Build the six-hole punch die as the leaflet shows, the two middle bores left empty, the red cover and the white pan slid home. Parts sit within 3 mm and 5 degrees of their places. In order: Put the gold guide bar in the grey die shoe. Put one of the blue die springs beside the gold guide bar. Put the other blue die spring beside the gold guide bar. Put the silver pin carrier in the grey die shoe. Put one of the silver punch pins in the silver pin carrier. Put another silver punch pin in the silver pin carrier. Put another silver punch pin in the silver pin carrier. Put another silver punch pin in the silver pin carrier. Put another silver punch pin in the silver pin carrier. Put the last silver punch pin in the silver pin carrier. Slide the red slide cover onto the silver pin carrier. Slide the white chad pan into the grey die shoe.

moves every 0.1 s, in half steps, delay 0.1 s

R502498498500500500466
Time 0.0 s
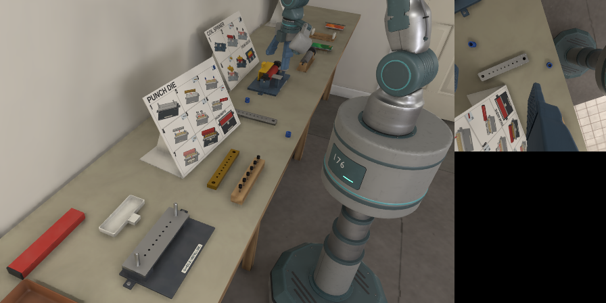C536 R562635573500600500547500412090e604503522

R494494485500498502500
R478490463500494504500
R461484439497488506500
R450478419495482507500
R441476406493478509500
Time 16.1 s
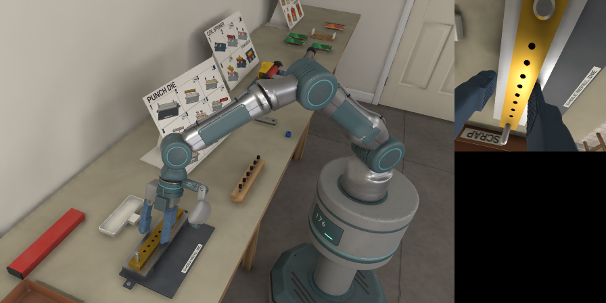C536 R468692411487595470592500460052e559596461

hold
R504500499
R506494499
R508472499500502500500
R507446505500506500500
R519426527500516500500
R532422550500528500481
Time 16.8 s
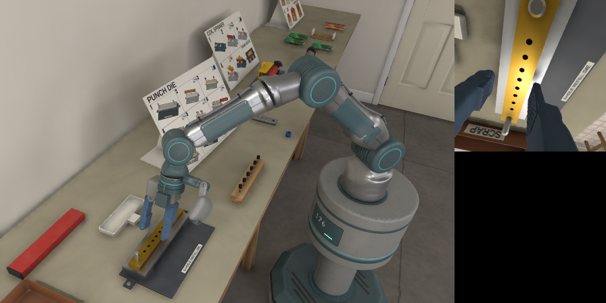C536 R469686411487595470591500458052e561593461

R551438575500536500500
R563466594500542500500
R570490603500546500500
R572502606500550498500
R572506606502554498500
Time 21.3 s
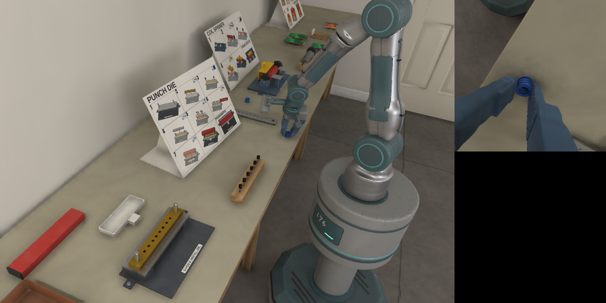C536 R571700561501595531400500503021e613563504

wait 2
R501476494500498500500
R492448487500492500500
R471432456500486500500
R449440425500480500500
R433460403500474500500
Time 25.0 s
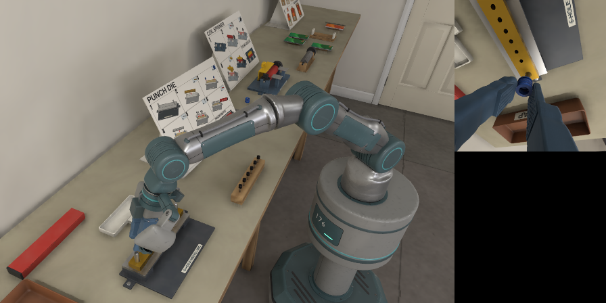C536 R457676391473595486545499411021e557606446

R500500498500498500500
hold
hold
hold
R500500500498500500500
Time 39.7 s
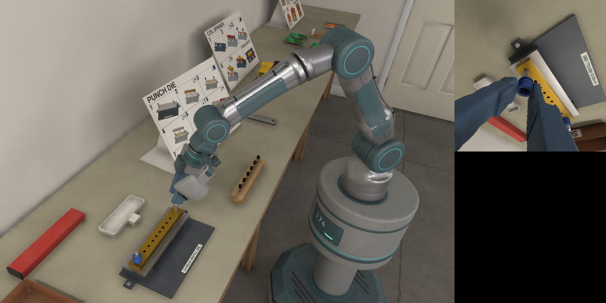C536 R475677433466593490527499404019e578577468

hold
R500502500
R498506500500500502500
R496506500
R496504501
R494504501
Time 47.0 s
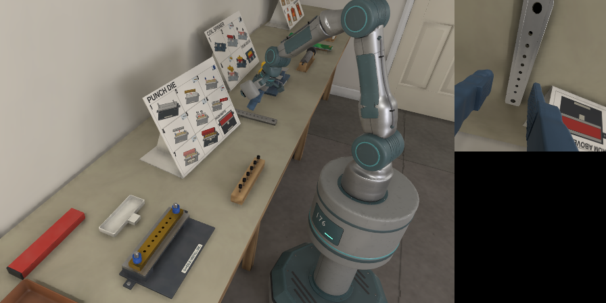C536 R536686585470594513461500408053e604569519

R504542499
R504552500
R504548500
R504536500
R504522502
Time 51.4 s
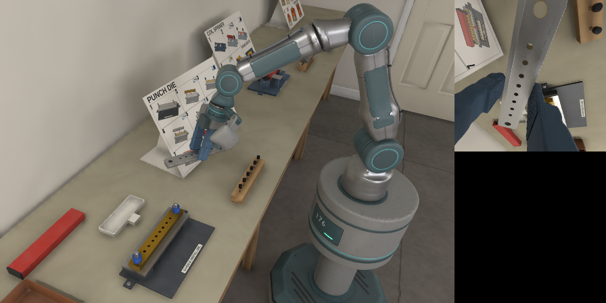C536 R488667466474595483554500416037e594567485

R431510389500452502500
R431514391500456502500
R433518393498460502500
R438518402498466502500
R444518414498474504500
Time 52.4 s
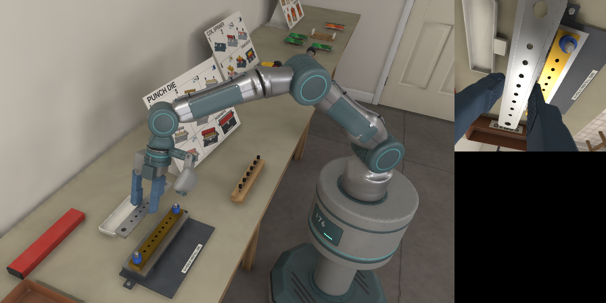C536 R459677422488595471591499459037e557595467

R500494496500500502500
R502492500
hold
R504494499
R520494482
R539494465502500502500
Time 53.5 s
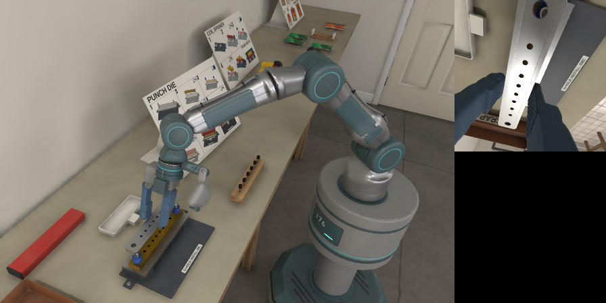C536 R468678412485595471592502460037e563591462

hold
hold
hold
R502498500
R502502500
R502504500
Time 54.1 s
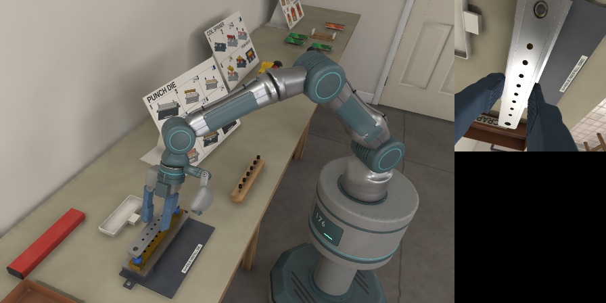C536 R468680411486595471592502460037e563591462

R502504502
R502504500
R502502500
R504500500
R504502500
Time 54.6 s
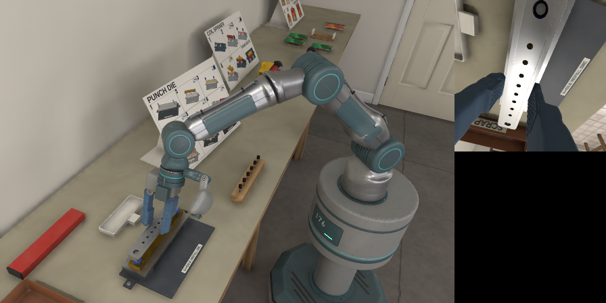C536 R468683411486595471592502460037e562592461

hold
R502498502
hold
hold
R502494500
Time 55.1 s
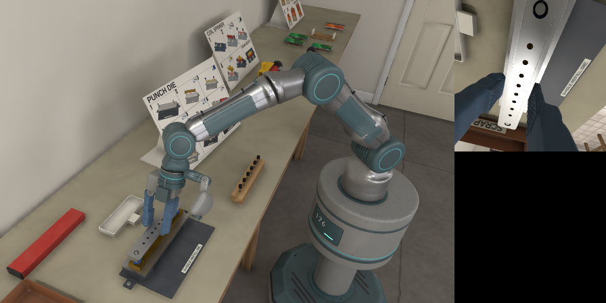C536 R468683411485595471592502460037e562592461

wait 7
R502496500500500500512
hold
hold
hold
hold
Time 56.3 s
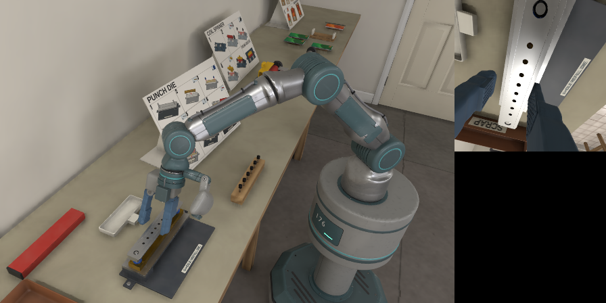C536 R468683411486595471592502460049e562592461

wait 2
R504498500
R506494501
R510474503500502500500
R515458512500504500500
R533462542500510500500
R554480571500518498469
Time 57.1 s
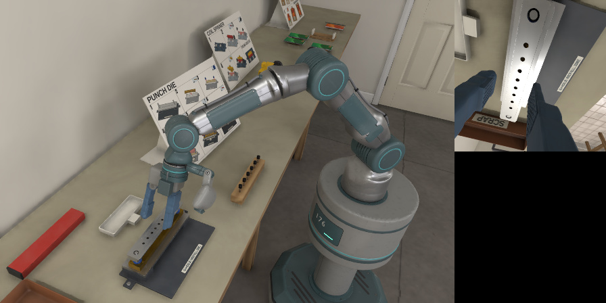C536 R471678413485595472591502458049e564589462

R568492589500526498500
R573500596500530498500
R574504598498534498500
R574504598499536496500
R574502598500538496500
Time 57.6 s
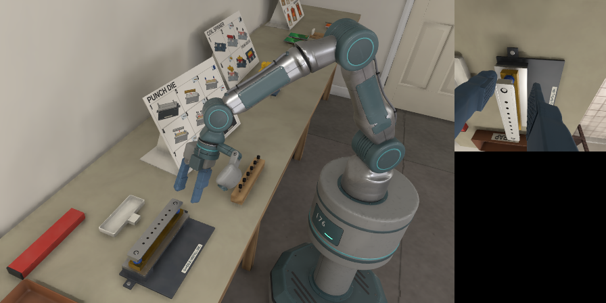C536 R489678438479594475576500435042e582574474

R574502598500540496500
R576504598500540496500
R574504600500540496500
R574504600500540496500
R574504598500540496500
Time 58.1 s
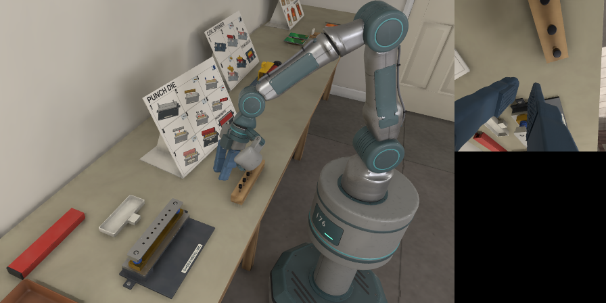C536 R509679465473595482547497412018e601564484

R574504598500536498500
R573502596500534498500
R566502587500528498500
R557502576500522498500
R547502562500516498500
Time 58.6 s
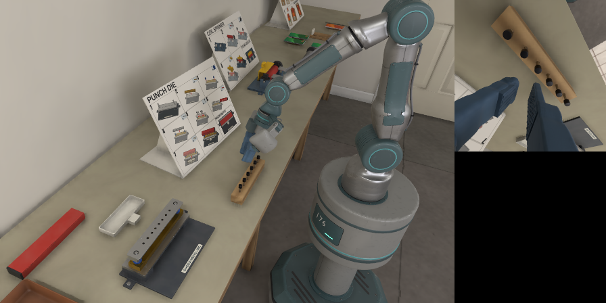C536 R528681489470595489518495402018e619561488

R538502549502512498500
R528500536502508498500
R519500525
R510498513502502498500
hold
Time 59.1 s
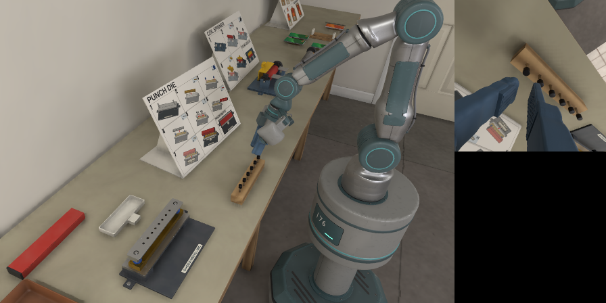C536 R536682500470595492510494401018e625560489

hold
hold
R504522500
R504546502
R503546504
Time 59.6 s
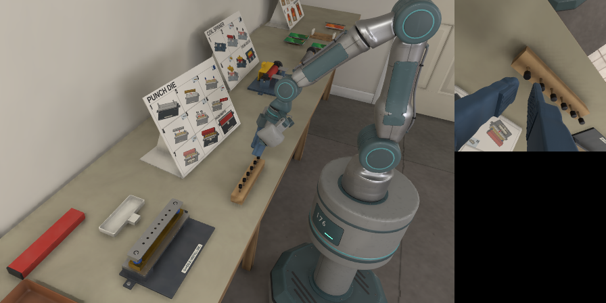C536 R536685500471595492509495401018e624560489

R503530506
R503512504
hold
R504498499
R504498499500500500481
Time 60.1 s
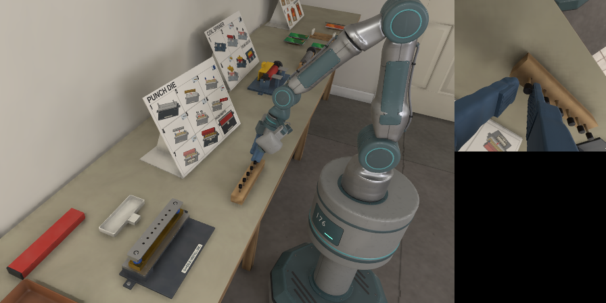C536 R536691501471595492509495401018e618561491

hold
hold
hold
hold
hold
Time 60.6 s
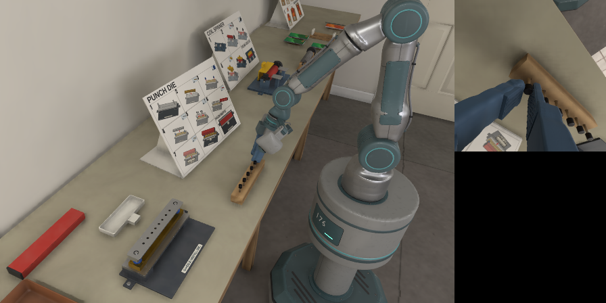C536 R536691501471595492509495401010e618561491

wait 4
R500498498
hold
hold
hold
R502478500
R502454498
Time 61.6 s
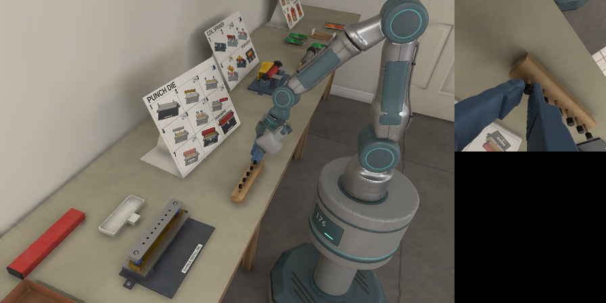C536 R536691501471595492509495401010e618561491

R497434494500498500500
R488424482500494500500
R465424459500490500500
R442434434500486500500
R426456416498482500500
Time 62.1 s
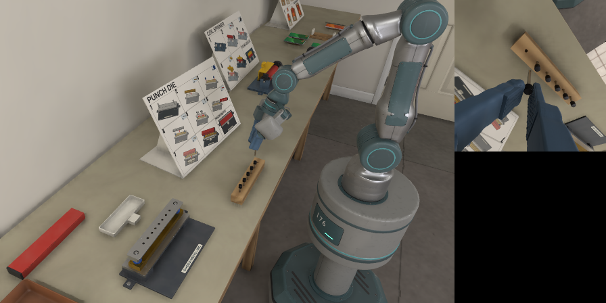C536 R531673494471595492514496401010e627560488

R421478408498480500500
R419492403498480502500
R417498403498478502500
R419498403498478502500
R419500403498478502500
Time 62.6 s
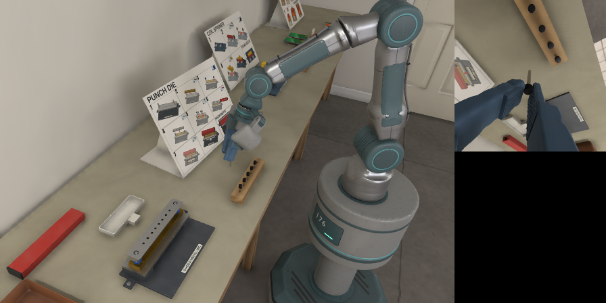C536 R508668470474596487532496406010e610562486

R419500403498478502500
R417500405498478502500
R419500405498478502500
R421500408498480502500
R428500416498484502500
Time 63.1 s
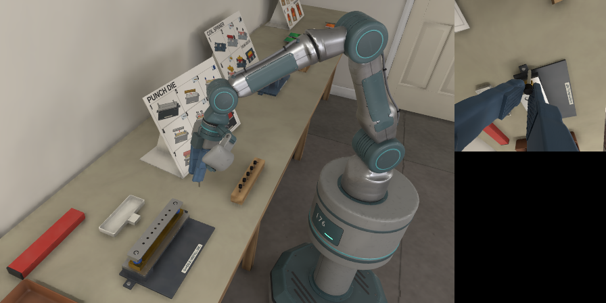C536 R486668444478596482551496414010e588570478

R437500426498488502500
R447500439498492502500
R458500450498494502500
R472500464498496502500
R483500478
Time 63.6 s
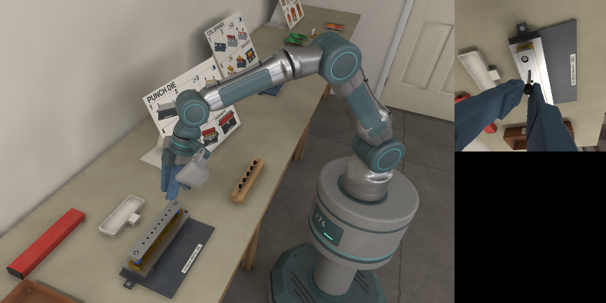C536 R471668427479596479558495419010e572581469

R493498491498498502500
hold
hold
hold
hold
R502502500
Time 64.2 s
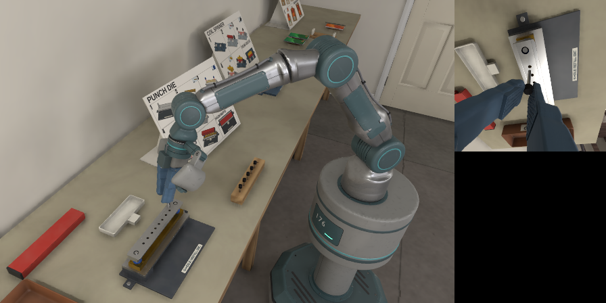C536 R469669425479595478559495420010e570583468

R502506500
R502508500498502500500
R502508502
R502508502
R504508500
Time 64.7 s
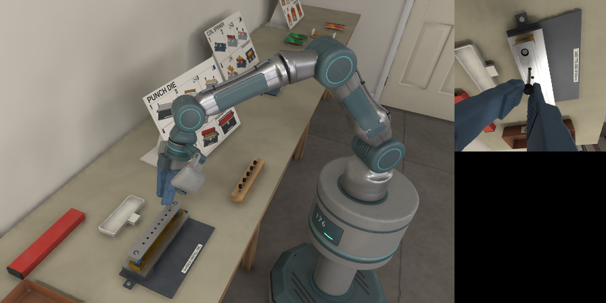C536 R469671425479595477558494419010e569583468

R504508499
R502508500
R502508500
R502508500
R502506500
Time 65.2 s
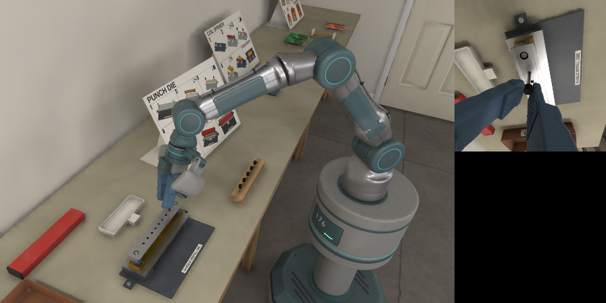C536 R469674425479595477558494419010e569584467

R502508500
R502508500
R504508500
R504508500
R502508500
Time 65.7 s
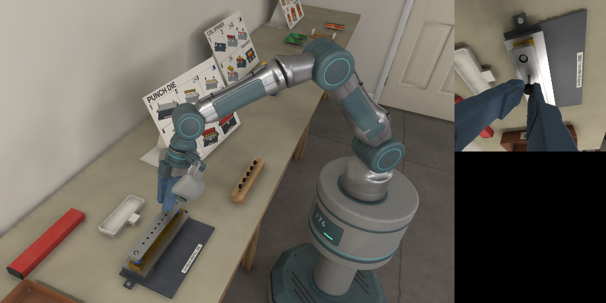C536 R469677425479595477558494419010e568584467

R502508500
R502508500
R502506500
R502506500
hold
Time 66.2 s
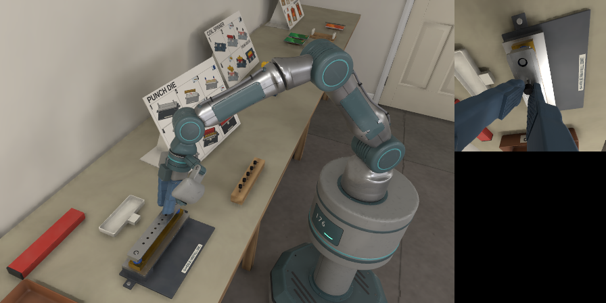C536 R469680425479595477558494419010e567585467

hold
R502498500
hold
R502498500500500500510
R502498500500500500509
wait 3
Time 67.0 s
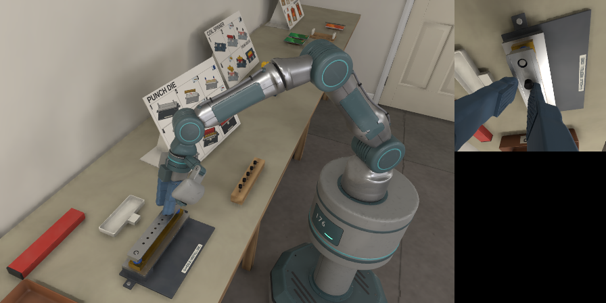C536 R469680425479595477558494419019e567585467

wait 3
R504496499
R504492497
R506482499
R508474503
R520480519500502500500
R536492537500504500500
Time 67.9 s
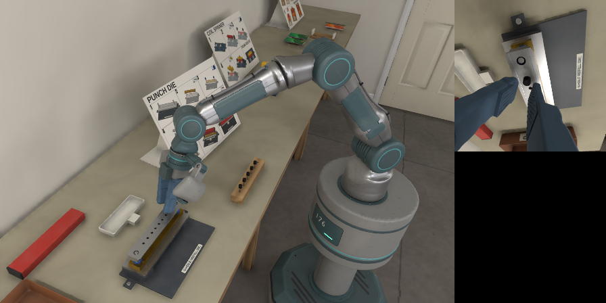C536 R470677425479595477558494419019e569584467

R555500557500508500500
R570502571500512500500
R580502583500516500500
R586504589502518500500
R587506591502520500500
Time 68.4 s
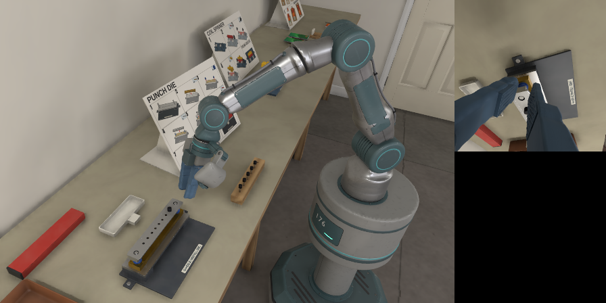C536 R485677441477595479551493414019e582573475

R588506589502522498500
R586504589502522498500
R585504591502520498500
R587504591502520498500
R586506589502520498500
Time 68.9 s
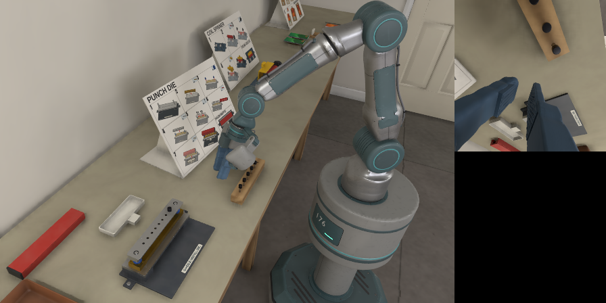C536 R508680466473595484533494406019e603564484

R577506580502516498500
R568504571502512498500
R555502559502510498500
R544500548502508498500
R532500534
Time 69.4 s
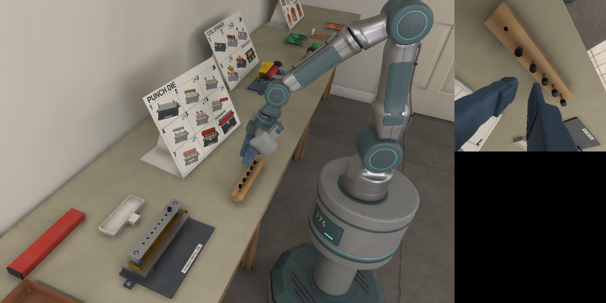C536 R528681486471595488520494402019e619560488

R523500523502502500500
R513500512
hold
hold
hold
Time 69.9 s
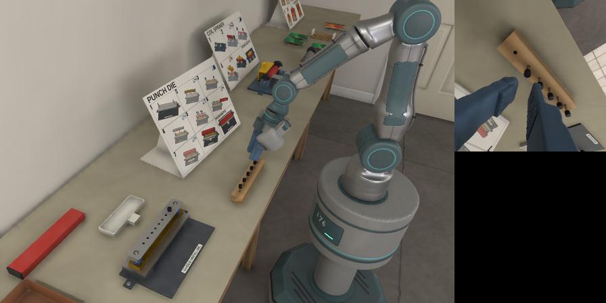C536 R533682492471595490518495402019e623560489

R502520500
R504540502500502498500
R501540504
R501528506
R503512504500500502500
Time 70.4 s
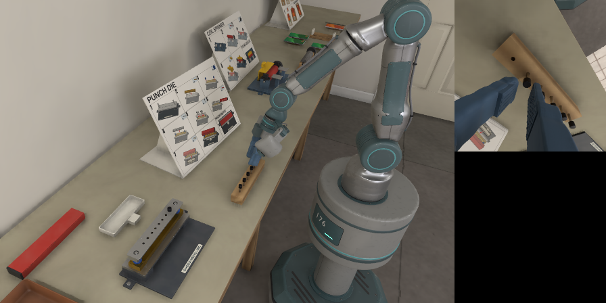C536 R533689492472595490517495402019e617561489

hold
hold
R502498500500500500481
hold
hold
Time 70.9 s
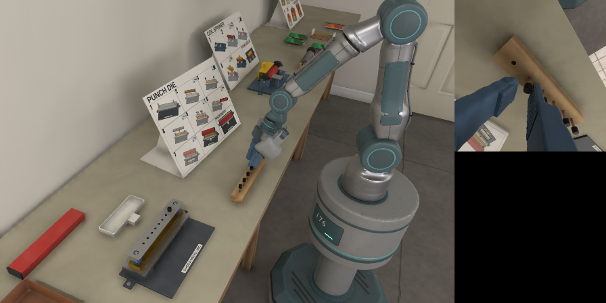C536 R533690493471595490517495402019e616561490

hold
R502498498
hold
hold
hold
R502476500
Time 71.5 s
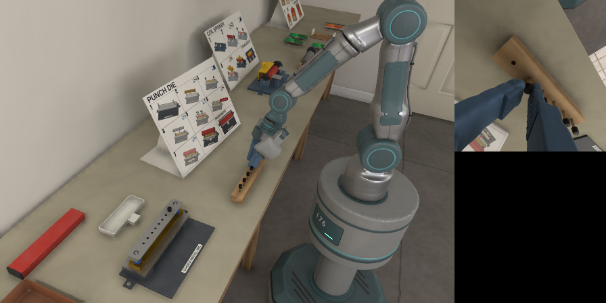C536 R533691493471595490517495402010e616561490

R500454498
R497434494500498500500
R488424484500494500500
R466424462500492500500
R445432439500488500500
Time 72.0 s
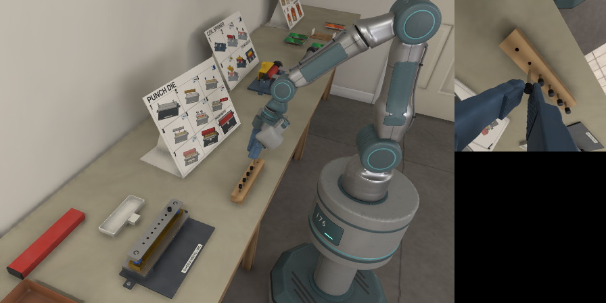C536 R531678491471595490519495402010e625560488

R427452420500486500500
R420472411498484500500
R419488407498482502500
R419494407498482502500
R419496407496480501500
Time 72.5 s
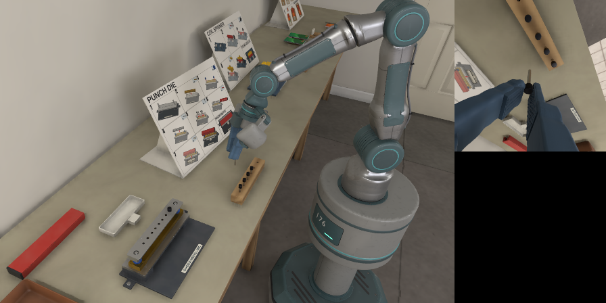C536 R512667471474596487532496405010e612562486

R419496407496480501500
R419496407498482502500
R419496407498482502500
R419496407498482502500
R423496410498484502500
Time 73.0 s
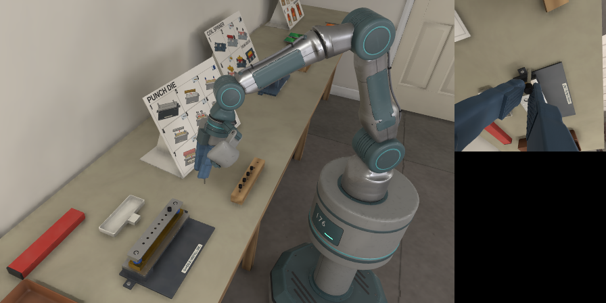C536 R490666446477596482547495412010e590569478

R429498419498486502500
R438498430498490502500
R449502443498492504500
R459506455
R475510471498496502500
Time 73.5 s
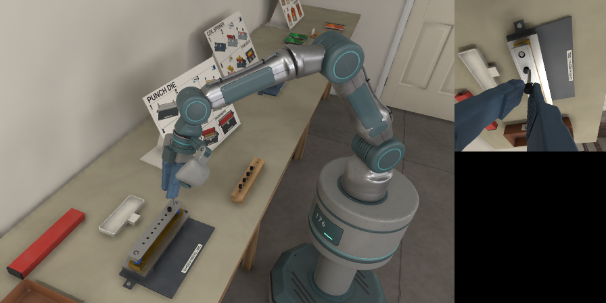C536 R471666425479596479557495418010e572581468

R488514484
R497510496
R500502500
hold
hold
